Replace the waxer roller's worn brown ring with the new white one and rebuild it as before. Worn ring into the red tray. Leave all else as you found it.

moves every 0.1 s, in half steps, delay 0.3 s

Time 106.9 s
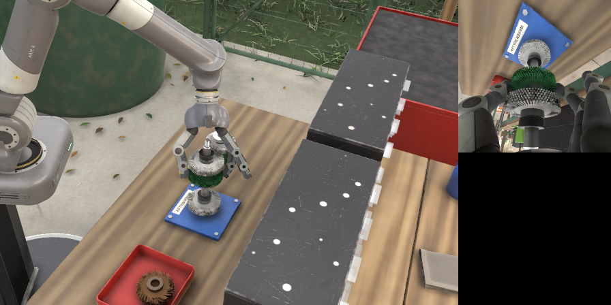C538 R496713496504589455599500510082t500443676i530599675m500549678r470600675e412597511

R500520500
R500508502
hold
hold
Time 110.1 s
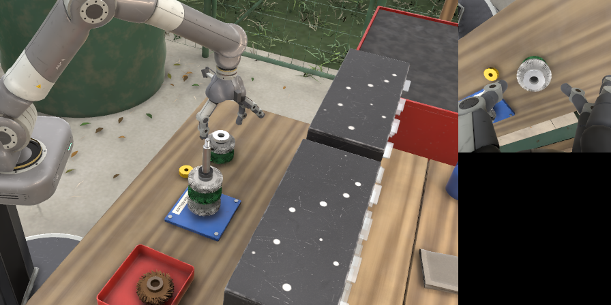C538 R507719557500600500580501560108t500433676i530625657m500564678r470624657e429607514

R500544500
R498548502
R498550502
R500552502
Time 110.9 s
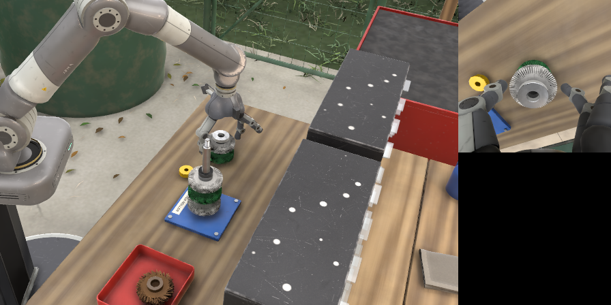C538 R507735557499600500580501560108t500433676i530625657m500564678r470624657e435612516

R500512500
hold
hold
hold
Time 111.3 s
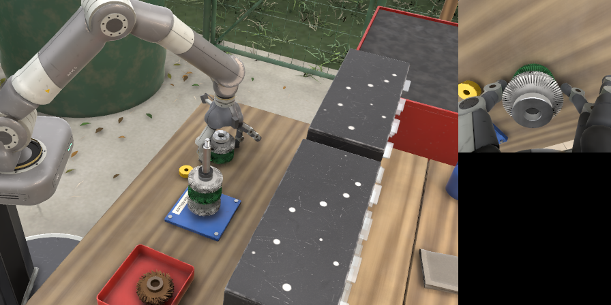C538 R506743557499600500580501560108t500433676i530624657m500564678r470624657e438615516

hold
Rt500504500m500496500
Rt500505500
Rm500495500
Rt500503500m500495500
Rt500502500m500495500
Rt500502500m500495500
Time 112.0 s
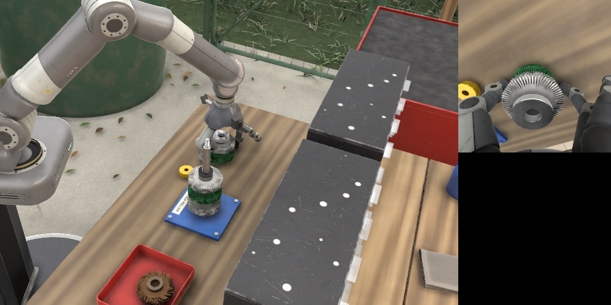C538 R507743558500600500580500560101t500436676i530624657m500561678r470624657e438615517

Rt500503500m500495500
Rt500504500m500495500
Rt500504500m500495500
Rt500504500m500495500
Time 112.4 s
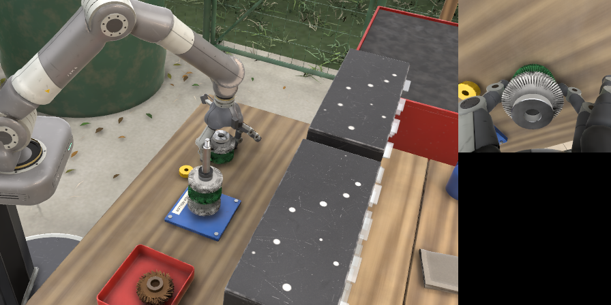C538 R507743558500600500580500560093t500438676i530624657m500555678r470624657e438615517

Rt500499500m500499500
Rt500510500i500497503m500483498r500497503
Rt500521499i500493506m500467494r500493506
Rt500529496i500493506m500457489
R500496500i500492506r500492506
R500480500t500531495i500492506m500456488r500492506
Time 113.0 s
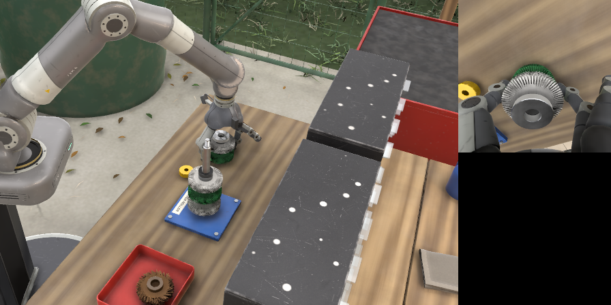C538 R507743558500600500580500560086t500441676i530624658m500551678r470624657e438615517

R500462500i500492506r500492506
R498448498t500530496i500492505r500492505
R500440498i500492505r500492505
R500436498i500494504r500492505
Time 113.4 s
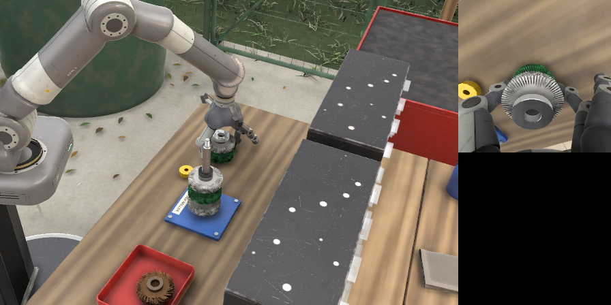C538 R507742558500600500580500560083t500443676i530614665m500549678r470615665e438615516

R499438494500502500500i500493504r500492505
R496440482500506500500i500496502r500494503
R494436469500508500500
R491424445500514500500i500498501
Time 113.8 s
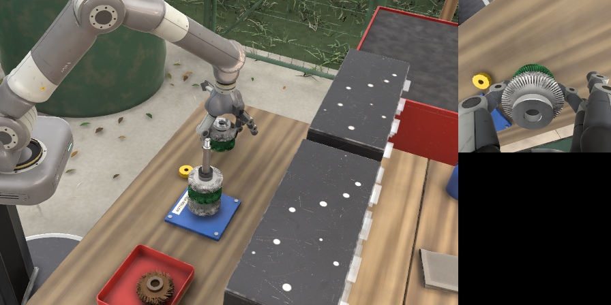C538 R507729557500600500580500560083t500443676i530605672m500549678r470605672e432610515

R488414425500520502500i500497501r500497501
R485408417500522502500
R485406415500524500500i500497501r500497501
R485406415498524500500i500497501
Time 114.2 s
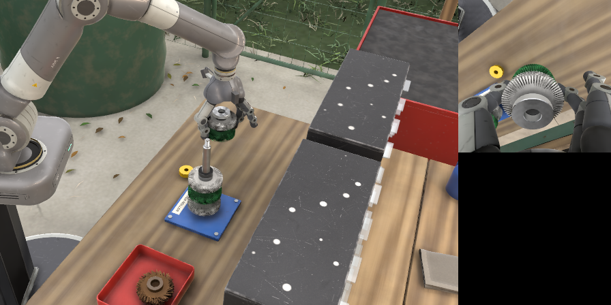C538 R505715550501600500584499554083t500443676i530601674m500549678r470599675e424604512

R485406413498522502500
R487408415498522502500
R487412417500522502500
R488430419500520502500
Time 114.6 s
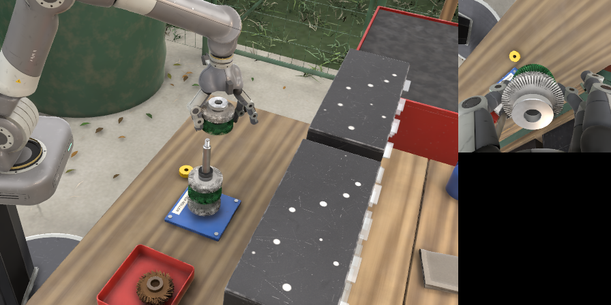C538 R502695532501600500592499538083t500443676i530596676m500549678r470595676e410597506

R488454419498518502500
R488482421498518502500
R486502425498516500500
R489508443500510500500
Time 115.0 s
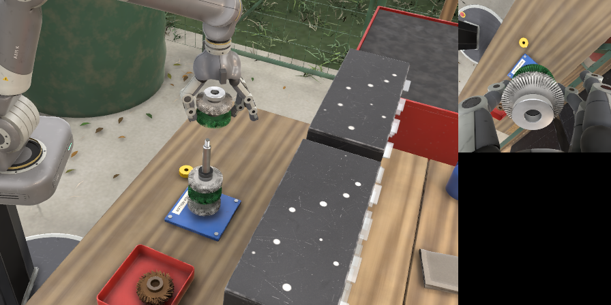C538 R499676513501600501597499523083t500443676i530595676m500549678r470595676e401593504

R493506465500506500500
R498502484
hold
hold
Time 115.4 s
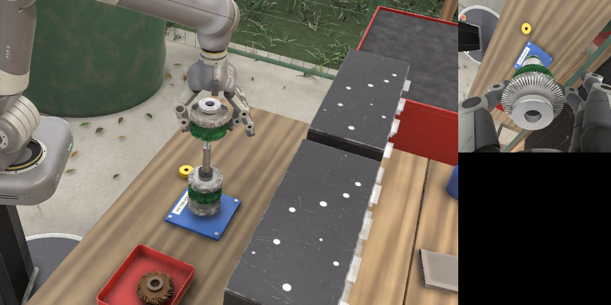C538 R496675498500600501599500512083t500443676i530595676m500549678r470595676e398593501

R500498500
R500502500
R500514500
R500528500
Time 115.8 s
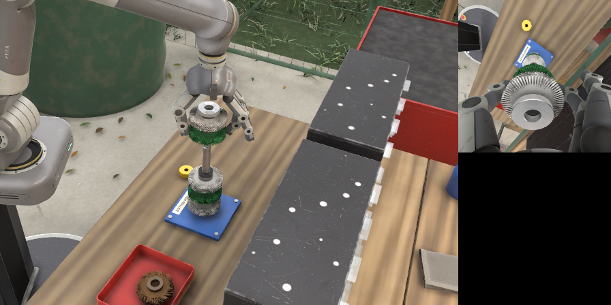C538 R496676496500600500599500511083t500443676i530595676m500549678r470595676e398593501

R500540500
R498548502
R500552502
R500552500
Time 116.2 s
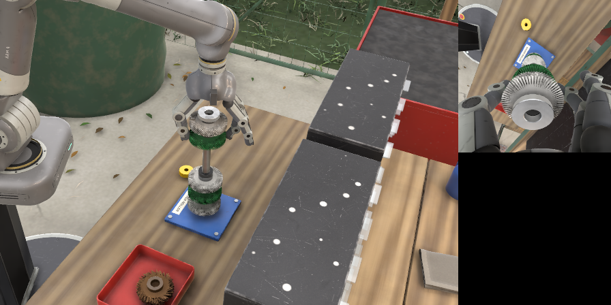C538 R496680496500600500599500511083t500443676i530595676m500549678r470595676e399593501

R498552500
R498550500
R498546502
R500540502
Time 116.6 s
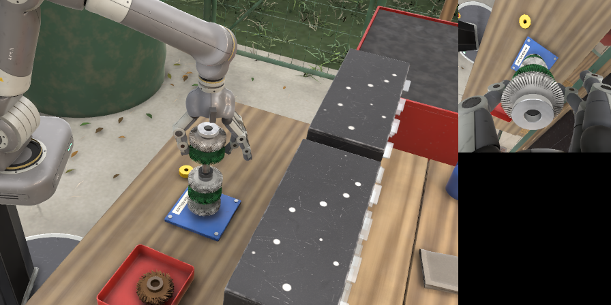C538 R496692496500600500599500511083t500443676i530595676m500549678r470595676e401594501

R500530502
R498520500
R498510500
hold
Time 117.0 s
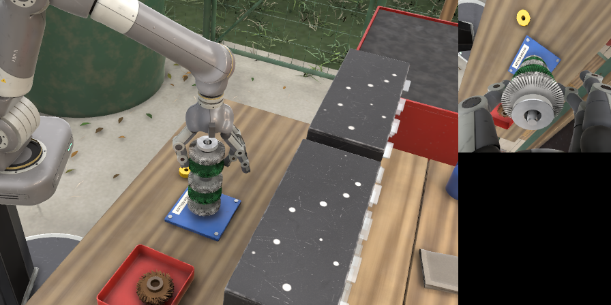C538 R496702496500600500599500511083t500443676i530595676m500549678r470595676e405595500

hold
Rt500515499m500477497
Rt500501500m500499500
R500498502t500499500m500501500
Rt500497500m500502500
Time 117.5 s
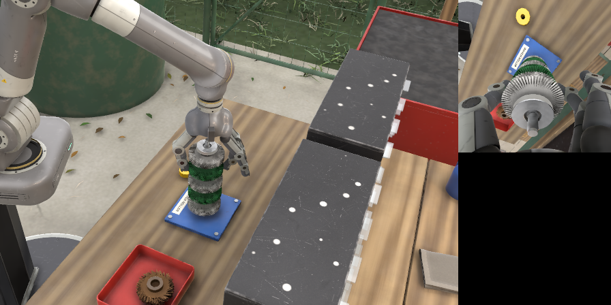C538 R496704496500600500599500511083t500443676i530595676m500549678r470595676e405595500

Rt500496500m500502500
R500498502t500492501i500508496m500508500r500509496
R498494516t500490500i500517491m500512500r500517491
R496488533i500517490m500509500r500517490
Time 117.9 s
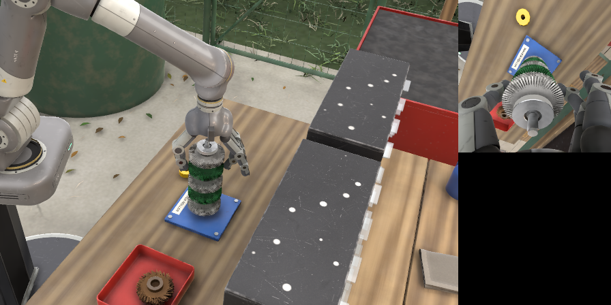C538 R496704496500600500599500511089t500440676i530595676m500552678r470595676e405595500

R492484549t500497500i500516489r500516489
R491486560500496502500t500501500i500514490r500514490
R488506562500486502500t500503500i500510492r500510492
R481530559500476500500i500506495r500506495
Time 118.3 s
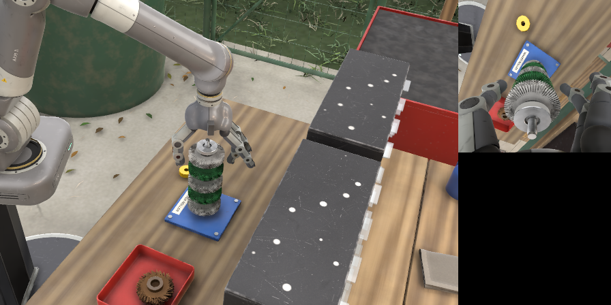C538 R496702501501600500599499511108t500431676i530611667m500563678r470611667e404595501

R475558556500464500500
R471576556500456500500i500505496e516504500
R467588561500452500500
R467590561500450500500i500502498
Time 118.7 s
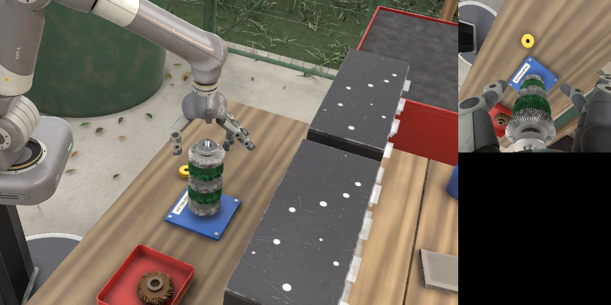C538 R492706514500600500597500524107t500433676i530621660m500563678r470624658e403594503

R471578554502456500500
R475564543502464500500
R483542528502476498500
R490526517500486498500
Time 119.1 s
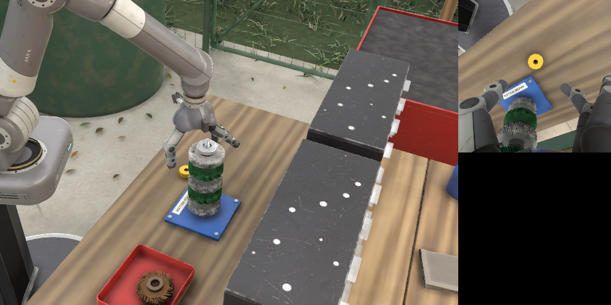C538 R485725528499600499582501558106t500434676i530625657m500563678r470624657e409596504

R495512509500492500500
hold
hold
hold
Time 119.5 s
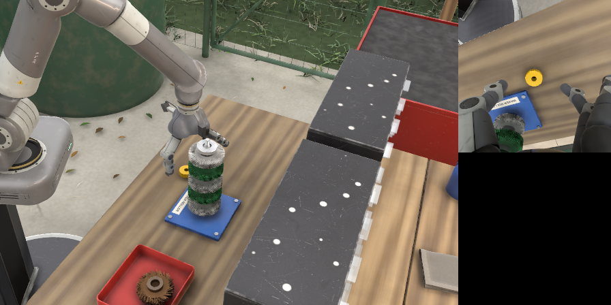C538 R482733533500600499571500571106t500434676i530625657m500563678r470624657e414598506

R500512500500502500500t500504500m500496500
R500528500t500512500m500488500
R500534500500502500500m500488500
R500532500t500509500m500488500
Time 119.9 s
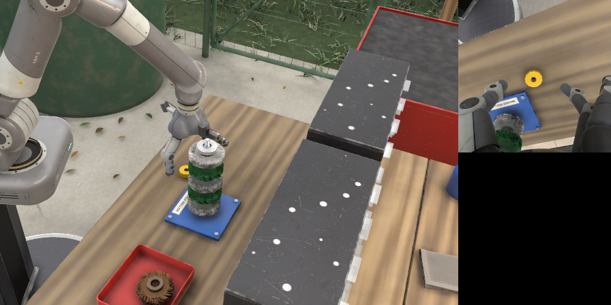C538 R482734533500600500571500571106t500434676i530625657m500563678r470624657e414598506

R498528500t500505500m500488500
R498524500500502500500t500505500m500488500
R500514500t500506500m500495500
Rt500511500m500495500
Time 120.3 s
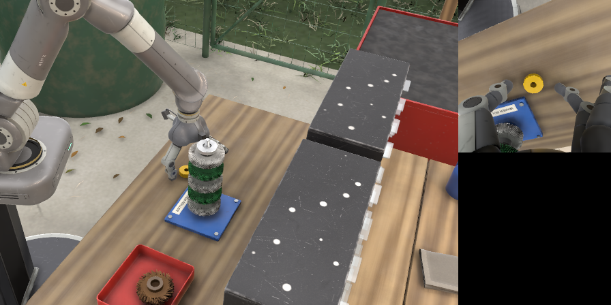C538 R482741533500600500572500570081t500445676i530625657m500549678r470624657e418600506

Rt500511499
Rt500505499i500498502m500489498r500498501
Rt500514497i500494505m500475494r500495505
Rt500516497i500493506m500470492r500493506
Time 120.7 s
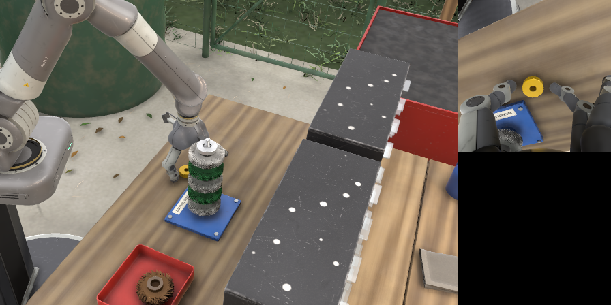C538 R482743534500600500572500569064t500453676i530625657m500541678r470624657e421602506

Rt500524494i500492506m500467488r500492506
Rt500525493i500492506m500470488r500492506
Ri500492506r500492506
R500496500t500526492i500492505m500467486r500492505
